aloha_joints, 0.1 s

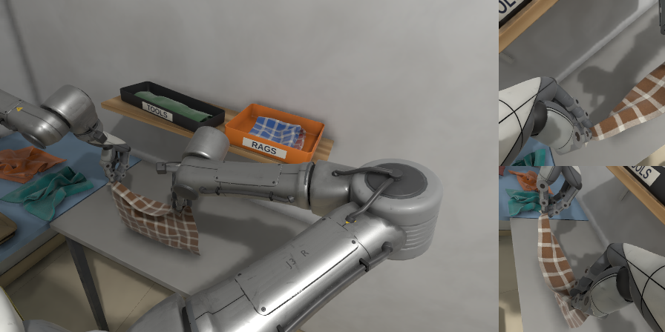R joints 99 61 -91 134 76 -48 60, 511 -38 237, -18 0 -98, 71 70 -13, 0, tips 17 44 134, 25 55 136, 6 56 137, -11 51 132. L joints 88 73 -80 141 73 -75 87, 511 174 236, -23 0 -97, -97 8 23, 0, tips 18 -46 133, 25 -59 135, 7 -58 134, -12 -54 132. Torso joints 700. Base. Camera 62 -352 752, 78 25 -57, 38 -91 13
[1.536, 1.275, -1.399, 2.463, 1.268, -1.316, 1.518, 0.00, 0.018, -0.046, 0.133, 0.025, -0.059, 0.135, 0.007, -0.058, 0.134, -0.012, -0.054, 0.132, 1.725, 1.061, -1.595, 2.334, 1.321, -0.836, 1.042, 0.00, 0.017, 0.044, 0.134, 0.025, 0.055, 0.136, 0.006, 0.056, 0.137, -0.011, 0.051, 0.132, 0.700, 0.000, 0.000, 0.000]

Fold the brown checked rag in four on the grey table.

[1.579, 1.248, -1.378, 2.445, 1.354, -1.341, 1.517, 0.00, 0.019, -0.062, 0.126, 0.023, -0.047, 0.131, 0.006, -0.054, 0.132, -0.012, -0.054, 0.132, 1.750, 1.099, -1.580, 2.338, 1.413, -0.839, 0.987, 0.00, 0.020, 0.066, 0.125, 0.022, 0.042, 0.130, 0.006, 0.047, 0.132, -0.011, 0.051, 0.132, 0.700, 0.000, 0.000, 0.000]
